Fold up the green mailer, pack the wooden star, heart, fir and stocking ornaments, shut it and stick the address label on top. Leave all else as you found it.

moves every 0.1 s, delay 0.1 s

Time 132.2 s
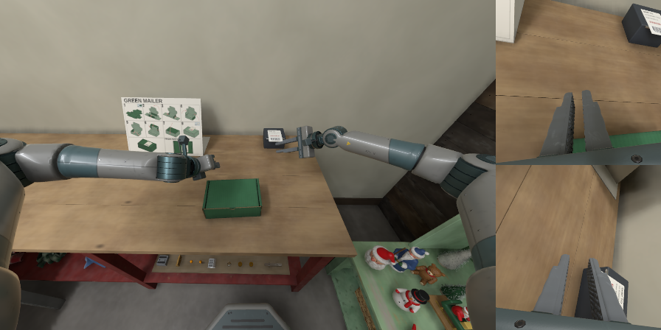C543 R539624411434553554494425566026e632574306 L467623375526566571593462501012e368560309 E500543

R534497541522496509500
R532499539522496509500
R519506534517498507500
R505513527512499505500
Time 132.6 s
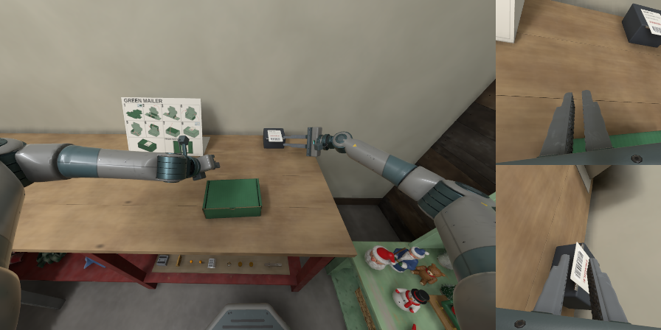C543 R550624424427533560499412547026e627594303 L467623375526566571593462501012e368560309 E500543

R496513517
hold
R497501502
L500499499
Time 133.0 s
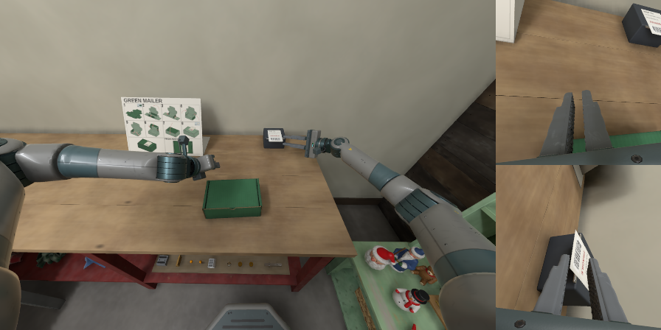C543 R549627429426528561500409542026e621600305 L467623374526566571593462501012e368560309 E500543

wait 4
R499498499
hold
hold
R491504505
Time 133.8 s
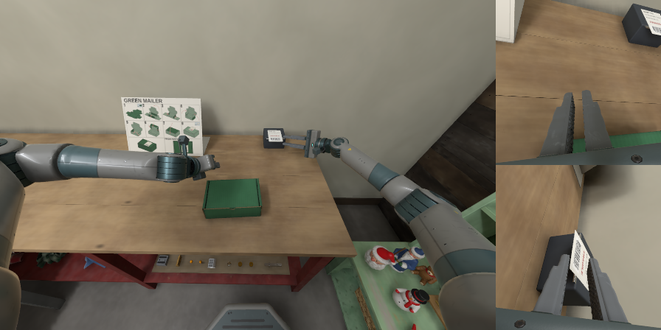C543 R549627429427528562501409542026e621600305 L467623375526566571593462501012e368560309 E500543

R484508511
R477509517
R477507518
R483501514
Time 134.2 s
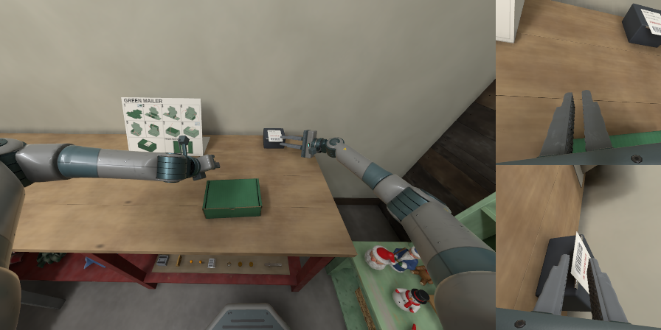C543 R544630433426528561501409542026e613602309 L467623375526566571593462501012e368560309 E500543

R491496508
R498491503
R499490500
R500492500
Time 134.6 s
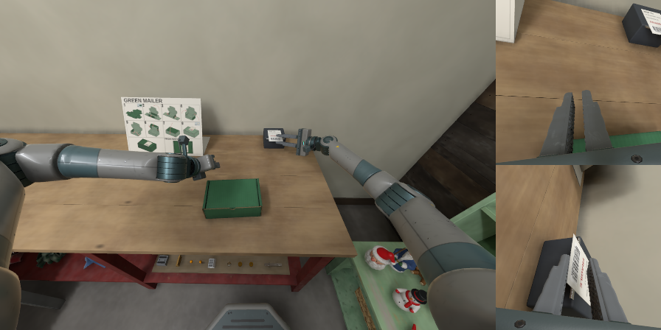C543 R541629436426528562501409542026e611600312 L467623375526566571593462501012e368560309 E500543

hold
R500497499
hold
hold
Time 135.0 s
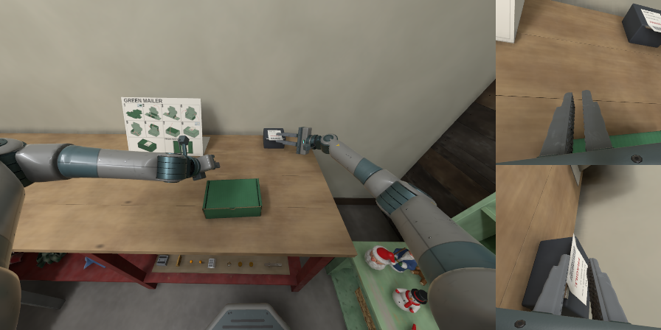C543 R541628436427528562501409542026e611600312 L467623375526566571593462501012e368560309 E500543

hold
hold
R500498499500500500474
hold
hold
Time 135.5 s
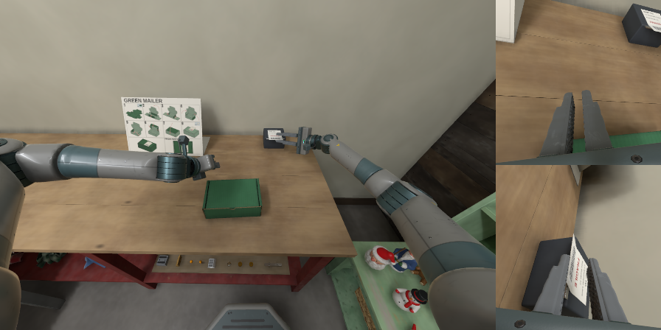C543 R541627436427528562501409542014e611600312 L467623375526566571593462501012e368560309 E500543

hold
R499498499
R499493501
R499486503
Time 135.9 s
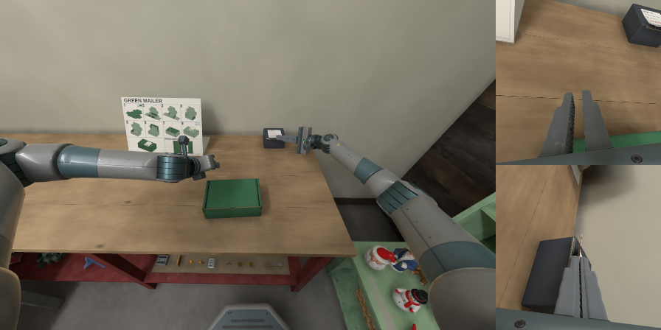C543 R541627436427529562500409542000e611600312 L467623375526566571593462501012e368560309 E500543

R500478507
R500471508
R500465509
R500459508
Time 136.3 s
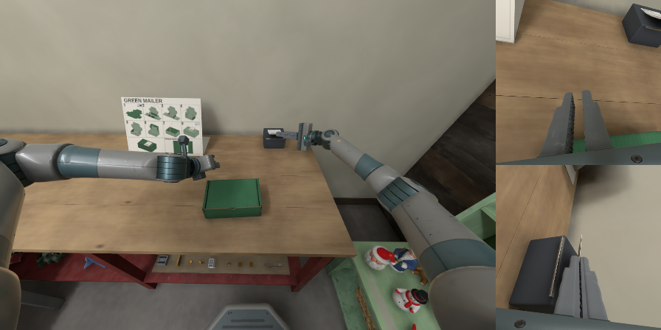C543 R541622438426528562501409542000e611597313 L467623375526566571593462501012e368560309 E500543

R500457505
R500455502
R500448500
R501444499e510464505
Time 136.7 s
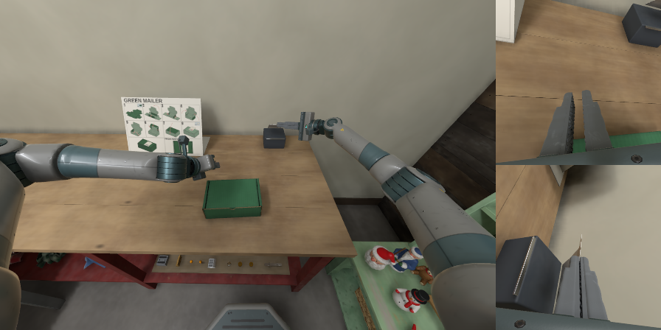C543 R541607440426528562501409542000e613587316 L467623375526566571593462501012e368560309 E500543

R500455498e506473505
R500473498e501485504
Re498496502
hold
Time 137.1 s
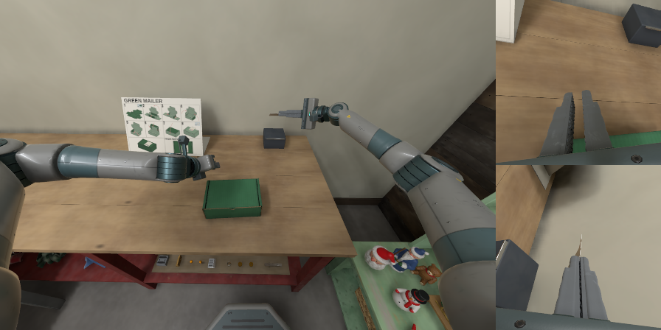C543 R541594441427528562501409542000e616580317 L467623375526566571593462501012e368560309 E500543

hold
hold
B496501501
B484504504
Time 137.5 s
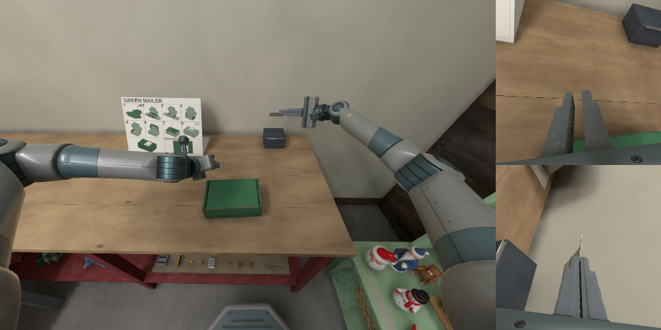C543 R541594441427528562501409542000e616579317 L467623374526566571593462501012e368560308 E500543

B469508507
B456511510
B450512512
B451512512
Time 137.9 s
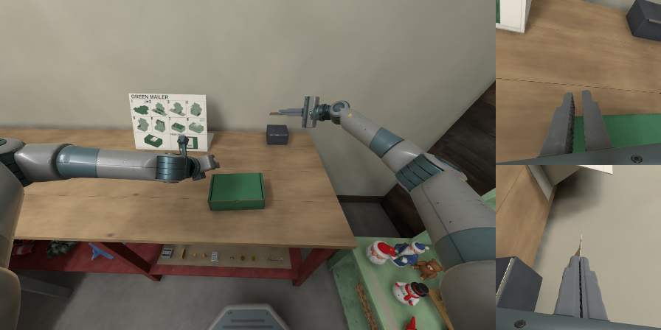C543 R541593440426528562501409542000e615579314 L467622373526566571593463501012e367560304 E500543

B459510510
B473507507
hold
hold
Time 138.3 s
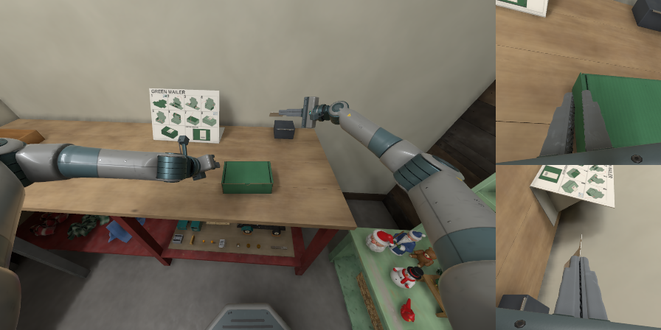C543 R541593442427528562501409542000e616580320 L467622376526565571593462501012e369560311 E500543

hold
hold
hold
hold
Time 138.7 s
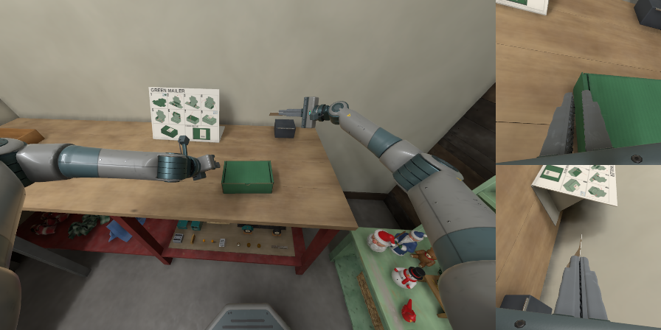C543 R541594440426528562501410543000e615579316 L467623374526566571593463501012e368560308 E500543

hold
hold
hold
hold
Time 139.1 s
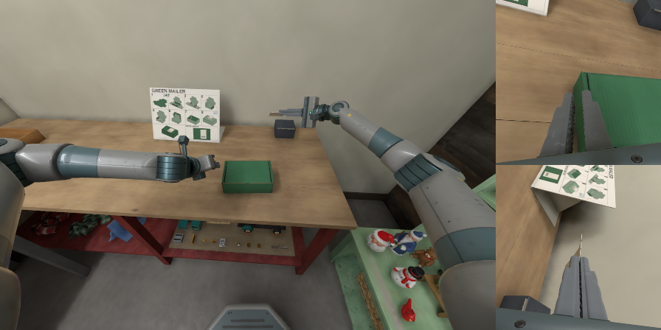C543 R541594441427528562501409542000e616579317 L467623375526566571593462501012e368560309 E500543

hold
R491501478 L509496504500518507488
R483505460 L517495509500535513500
R477507447 L521492512501545516500e505450503
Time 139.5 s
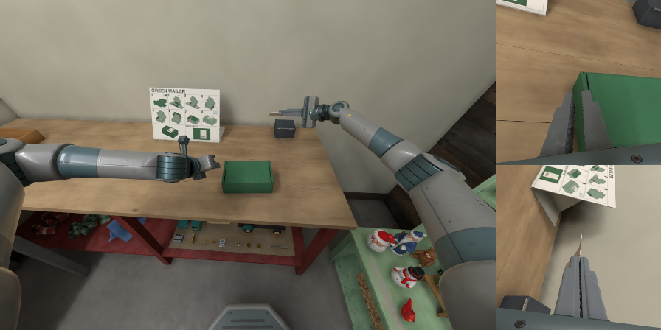C543 R540594438427528562501409542000e620579314 L468623375529567568594466493000e368556309 E500543

R478506446 L521491510501545515500e514441508
R480505451 L518491509501541513500e524435512
R483504459 L514492508501535511500e529439513
R485504466 L511493508501529509500e533445513
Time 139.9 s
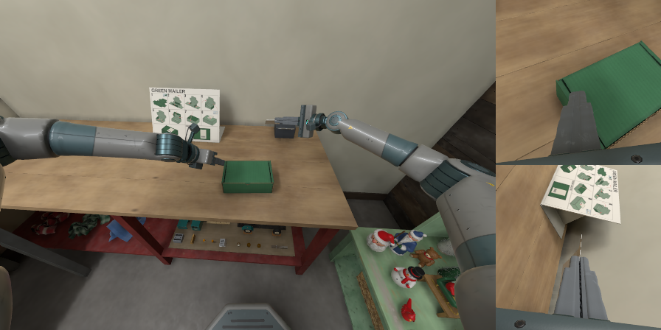C543 R533597422427528562501409542000e630575308 L475621379547573549583482448000e373537312 E500543

R487503471 L509493507501525509500e531458512
R487503472500499500500 L508494507501523509500e523479511
R488503472 L508494506501523509500e513505511
R486503469e507489496 L509495505501525509500e506527512
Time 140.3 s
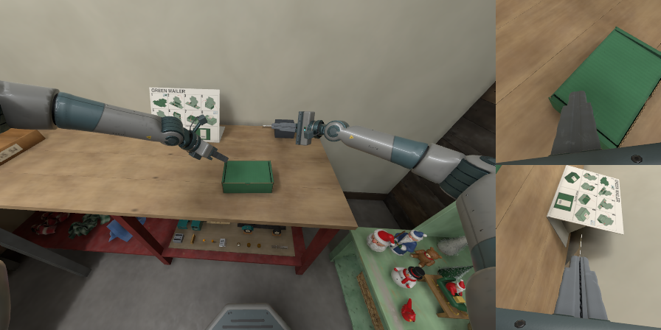C543 R529598413427528562501409542000e633569306 L478619382551578536566490426000e381527315 E500543

R485503466500499500500 L510496504500527509500e505538513
R483504464 L510496504500529509500e510543516
R482505460 L511495505500533511500e520541520
R479506452500499500500 L513494507501541514500e539532528
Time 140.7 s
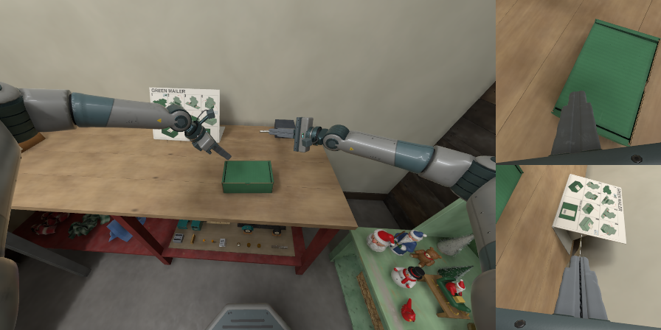C543 R525599404426528561500409542000e636571303 L481618384551583523546496411000e382536318 E500543

R476506444 L513493508501542515500
R474507439 L510494505500531510500
R473508437
R472511436 L501498499500506502500
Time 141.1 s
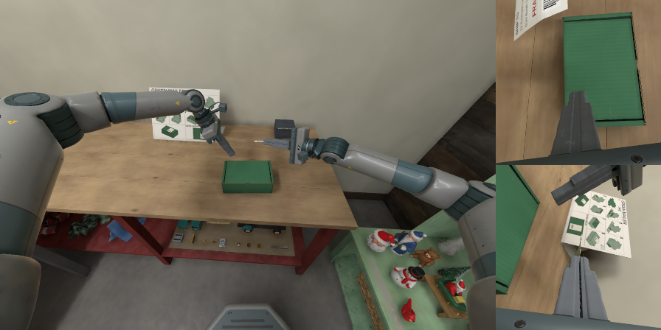C543 R517602387426529561500410543000e637586297 L484616386544590502505500400000e394543325 E500543

R475511444e494538484
R484508463e495524490
Re498510496
R497501493
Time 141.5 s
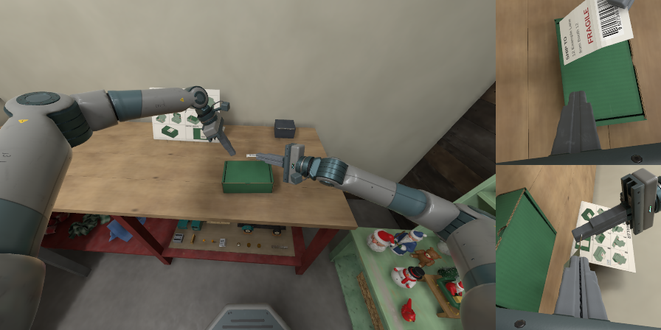C543 R510606369426528561500409542000e635600291 L485616386542591500500500400000e396544327 E500543

L499500499
hold
hold
hold
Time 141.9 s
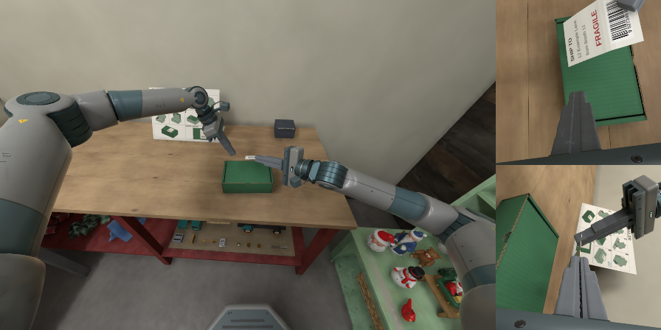C543 R509606368426528561500409542000e635600291 L485616386542591500500500400000e396544327 E500543

hold
R499500499 L499499499
hold
hold
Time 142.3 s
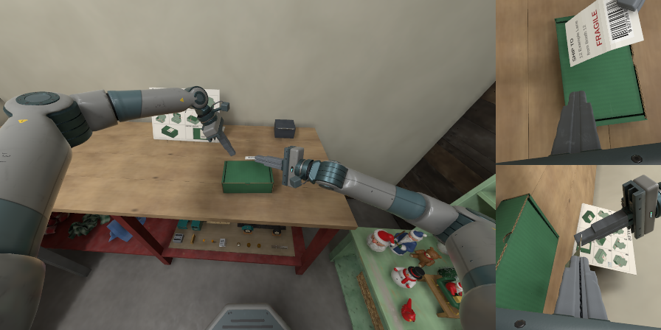C543 R509606368426528561500409542000e635600291 L485616386542591500500500400000e396544327 E500543

hold
R499510499 L528501502
R499521499 L552503504
R499530499e492527487 L553504503
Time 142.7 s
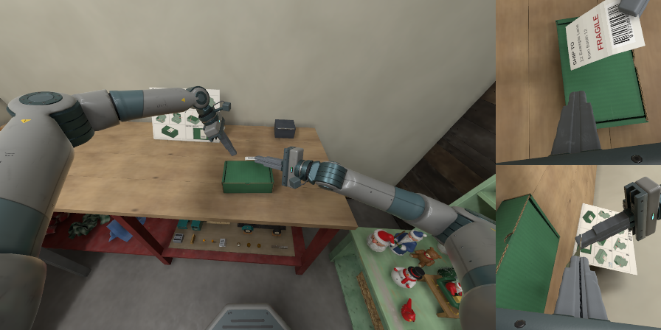C543 R509609368426529561500409542000e635602290 L491617387542591500500500400000e402544329 E500543

R501531499e491532484 L533502502
R500530496e490533481
R498528494e490532480
R498526492e490529481
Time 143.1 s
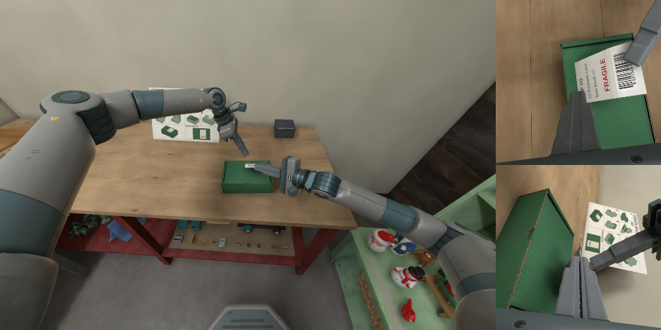C543 R509619367426528560500409542000e631612284 L499618388542591500500500400000e408545331 E500543

R499525492 L502501499
R500521494 L514511499
R500517495e495515488 L526522499
R500511497e496511492 L529531499
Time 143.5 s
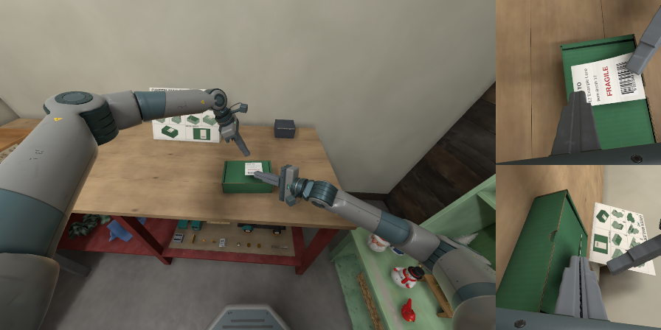C543 R509627365426528561500409542000e630619279 L503620388542591500500500400000e411546332 E500543

Re497507495 L525532498
L515526499
L507520498
L501511499
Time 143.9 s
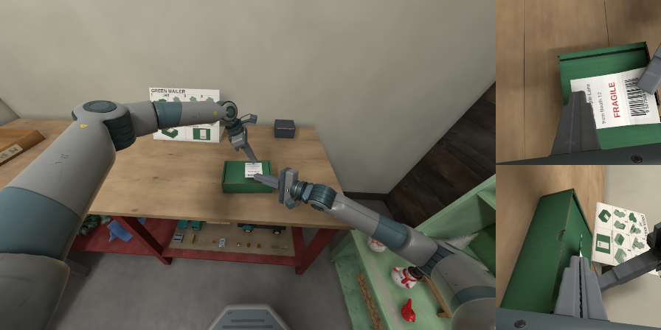C543 R509629365426528561500409542000e629621277 L509630388542591499500500400000e416552334 E500543

hold
hold
hold
R499499499500500500512
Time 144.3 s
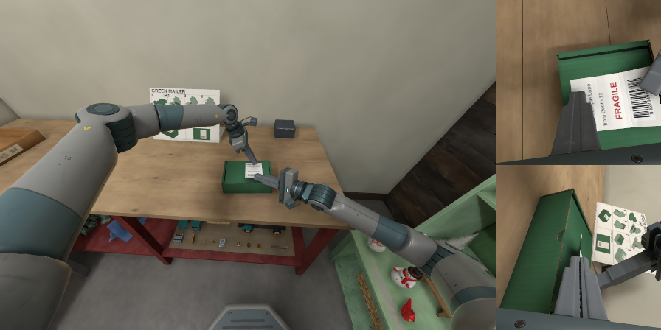C543 R509629365426528561500409542000e629621278 L509631388542591500500500400000e417553334 E500543

hold
hold
hold
R508495492
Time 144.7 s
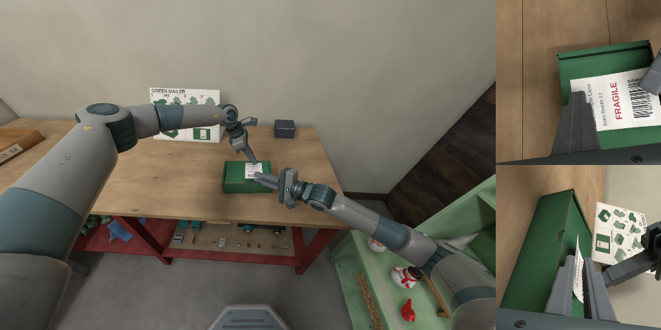C543 R509628365426528561500409542012e629621278 L509631388542591500500500400000e417553334 E500543

R524486481
R522492469494500500500
R499513461483500500500e508496494
R480531466479500500500 L500501499
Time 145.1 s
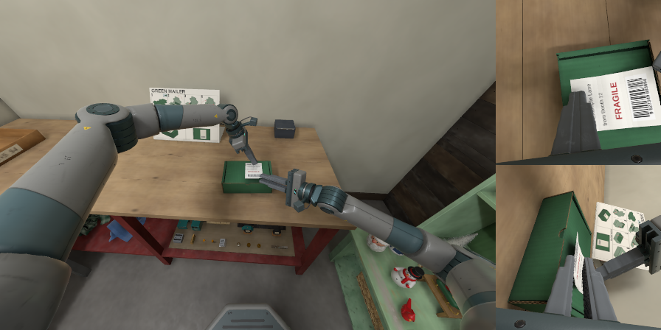C543 R514627357426532559500412548012e634618273 L509631388542591500500500400000e416553334 E500543

R479535482484500500500
R488527496 L499501493
L499502483
R499506501 L499502472
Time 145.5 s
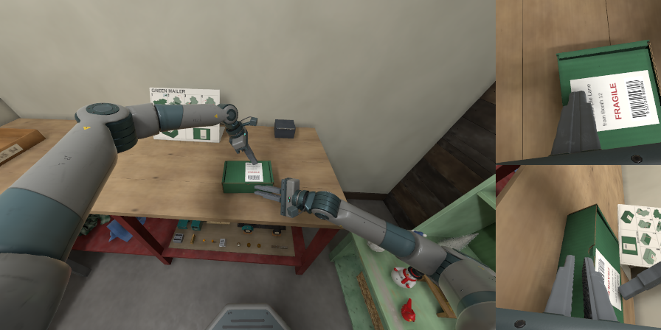C543 R509636353426540554501420559012e631621274 L509631387542591500500500400000e417552334 E500543

L499503465
L500503462e486492496
L500503462
L500503462
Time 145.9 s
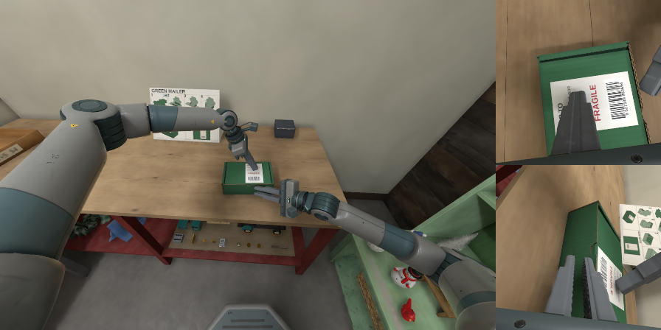C543 R509637353426540554501420560012e631621273 L509632376542591501500501400000e410549333 E500543

L500503461
R499497496 L499497467
R499492489 L499487478
R499490485 L499481489
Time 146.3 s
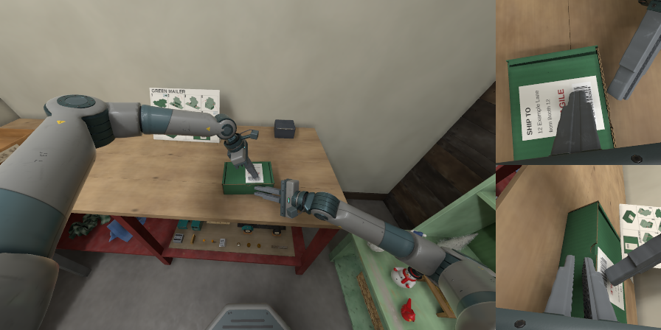C543 R509637352426540554500420560012e631621273 L509631366542591500500500400000e407546331 E500543

R499491488 L500482497
hold
L500496499
hold
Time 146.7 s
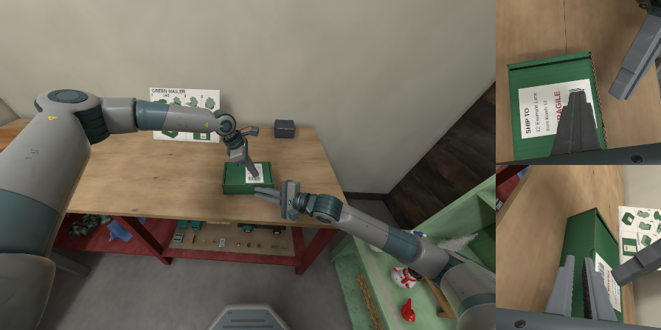C543 R509635350426540554500420560012e632622272 L509627365542591500500500400000e406544331 E500543

hold
R504476496501500500540 L483482501500500500540
R512455494502500500540 L467467503501500500540
R527442494497500500540 L450458506501500500540e460481481
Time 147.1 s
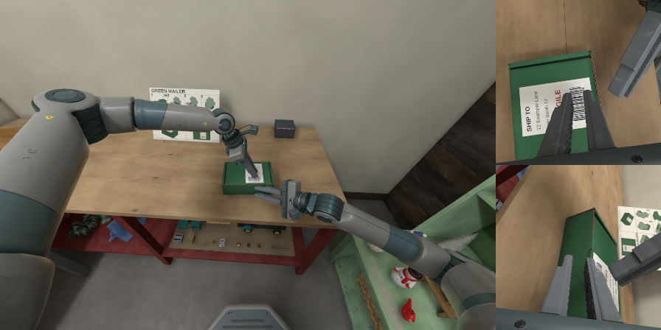C543 R509632349426539554501419559033e632621272 L507625365542591500500500400031e405543330 E500543

R540444495490500500522 L442460504500500500530e456485478
R550448497484500500500 L437465505e454488475
R551452498482499500500 L436469505e454492473
R538465498487499500500 L435471504e457495473
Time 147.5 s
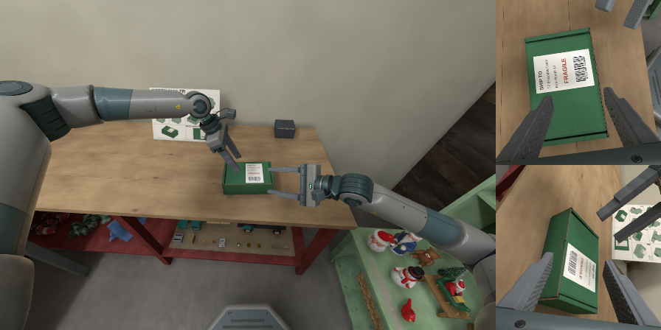C543 R522614348426545550501426568070e643605274 L489612368542591500500500400070e391538323 E500543

R521479498 L437473504e461495473
R507491498497500500500 L454480502e474496481
L474489501
R500499500
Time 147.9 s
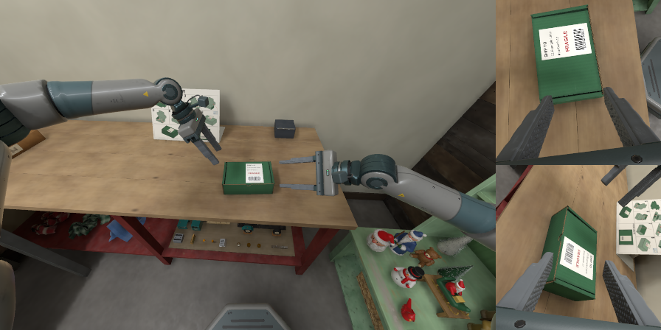C543 R530607348426550545500433574070e651591273 L470604369542591500500500400070e378535315 E500543

hold
hold
hold
hold
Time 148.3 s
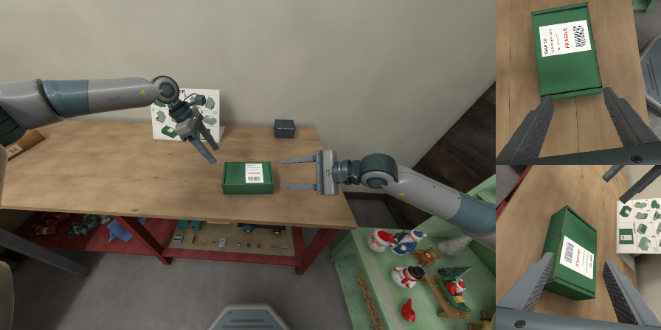C543 R530607348426550545500433574070e650591273 L469604369542591500500500400070e376535314 E500543

hold
hold
hold
hold
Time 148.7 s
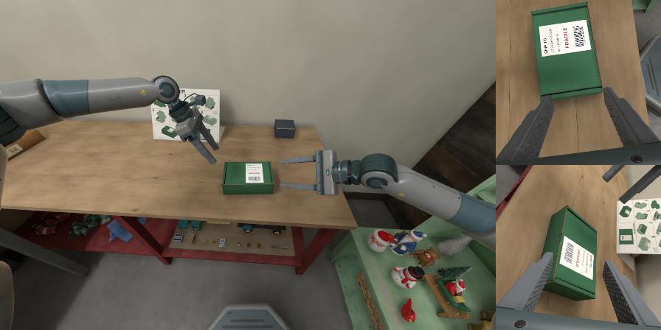C543 R530607348426550545500433574070e651591273 L469604369542591500500500400070e376535314 E500543

hold
hold
hold
hold
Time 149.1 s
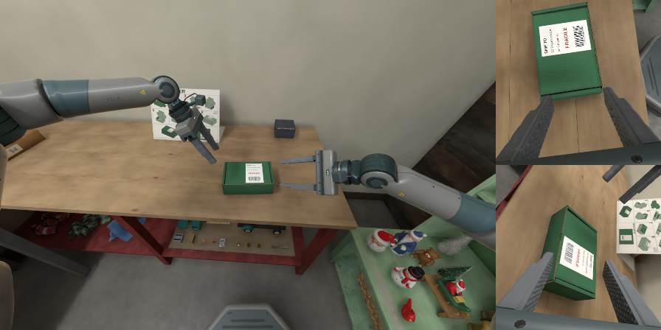C543 R530607348426550545500433574070e651591273 L469604369542591500500500400070e376535314 E500543

done
